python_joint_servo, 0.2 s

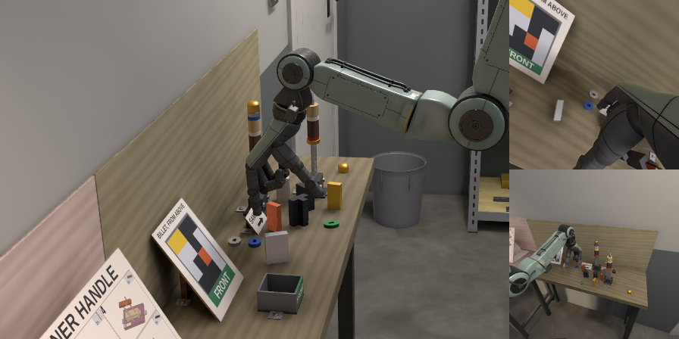R joints 31 10 98 2 -93 -5, 496 -221 97, -33 17 -93, 84 -40 -37, 82, tips 19 -13 148, 19 125 148, 8 52 89, -13 48 79. Torso joints 767. Camera 732 1298 748, -11 -93 -36, -99 13 -5
arm.servo_j([0.541, 0.172, 1.712, 0.031, -1.620, -0.084])
arm.gripper.move(0.082)
arm.move_thumb(0.019, -0.013, 0.148)
arm.move_index(0.019, 0.125, 0.148)
arm.move_middle(0.008, 0.052, 0.089)
arm.move_ring(-0.013, 0.048, 0.079)
torso.move(0.767)

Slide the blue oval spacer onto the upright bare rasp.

arm.servo_j([0.504, 0.176, 1.653, 0.011, -1.573, -0.046])
arm.move_thumb(0.019, -0.012, 0.148)
arm.move_index(0.019, 0.125, 0.149)
